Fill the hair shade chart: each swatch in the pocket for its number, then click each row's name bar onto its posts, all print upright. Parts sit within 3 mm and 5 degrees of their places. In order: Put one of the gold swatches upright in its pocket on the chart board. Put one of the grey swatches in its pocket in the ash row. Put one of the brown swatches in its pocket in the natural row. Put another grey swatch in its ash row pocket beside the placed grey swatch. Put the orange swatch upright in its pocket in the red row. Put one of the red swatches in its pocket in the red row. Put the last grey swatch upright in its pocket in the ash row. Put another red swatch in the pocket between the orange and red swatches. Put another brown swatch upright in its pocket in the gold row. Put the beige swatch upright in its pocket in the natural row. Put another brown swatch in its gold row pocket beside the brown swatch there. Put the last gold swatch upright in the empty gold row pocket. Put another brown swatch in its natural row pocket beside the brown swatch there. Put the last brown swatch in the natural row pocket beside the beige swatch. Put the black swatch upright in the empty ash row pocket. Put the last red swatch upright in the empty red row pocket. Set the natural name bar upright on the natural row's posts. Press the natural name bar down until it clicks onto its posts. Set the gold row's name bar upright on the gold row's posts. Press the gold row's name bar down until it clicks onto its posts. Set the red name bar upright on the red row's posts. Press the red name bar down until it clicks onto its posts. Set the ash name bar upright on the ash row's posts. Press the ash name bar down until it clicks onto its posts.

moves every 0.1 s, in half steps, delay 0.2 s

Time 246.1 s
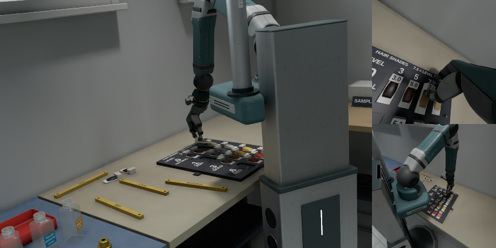C516 R498634676514596476447528580005t516533624i516560625m507545564e522490649

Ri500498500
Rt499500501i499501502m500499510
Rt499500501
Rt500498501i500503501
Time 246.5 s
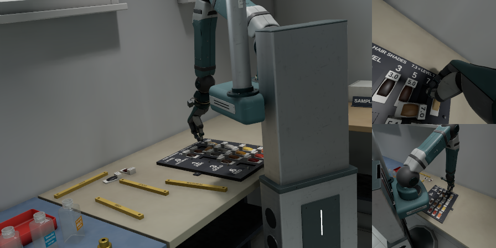C516 R498634677514596477447527580000t516537623i516556624m507544565e522491650

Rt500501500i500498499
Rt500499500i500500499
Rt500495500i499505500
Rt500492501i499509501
